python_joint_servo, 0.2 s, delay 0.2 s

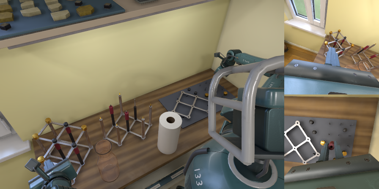R joints 78 108 -97 70 -72 58 -29, 244 -744 121, 28 -7 -96, -24 -97 1, 18. L joints 88 67 -81 124 51 -51 -129, 537 205 317, 82 -30 -49, -34 -94 1, 0. Torso joints 322. Base. Camera 123 308 906, 38 -62 -69, -85 -52 -1
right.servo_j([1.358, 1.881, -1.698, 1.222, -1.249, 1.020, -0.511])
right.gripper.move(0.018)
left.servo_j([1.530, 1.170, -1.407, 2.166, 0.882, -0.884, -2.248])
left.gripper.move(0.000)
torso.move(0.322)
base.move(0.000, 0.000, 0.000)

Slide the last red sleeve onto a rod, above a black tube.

right.servo_j([1.267, 1.898, -1.522, 1.572, -1.438, 1.034, -0.111])
right.gripper.move(0.009)
